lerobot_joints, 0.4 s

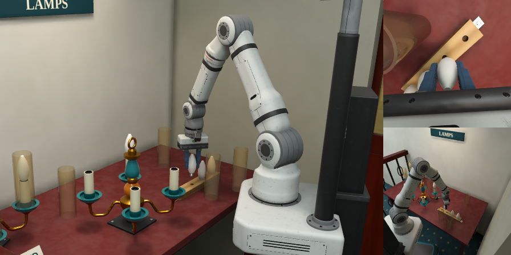R joints 43 31 123 -1 27 22, 377 -299 114, 0 0 -100, 90 43 0, 32. Torso joints 517. Camera 92 1384 809, 16 -94 -30, -98 -18 4
{"j1.pos": 43.2, "j2.pos": 30.7, "j3.pos": 122.7, "j4.pos": -0.5, "j5.pos": 26.7, "j6.pos": 21.6, "grip.pos": 29, "t1.pos": 516.5}

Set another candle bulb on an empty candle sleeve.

{"j1.pos": 34.9, "j2.pos": 18.7, "j3.pos": 128.6, "j4.pos": -0.5, "j5.pos": 33.0, "j6.pos": 14.2, "grip.pos": 26, "t1.pos": 516.5}
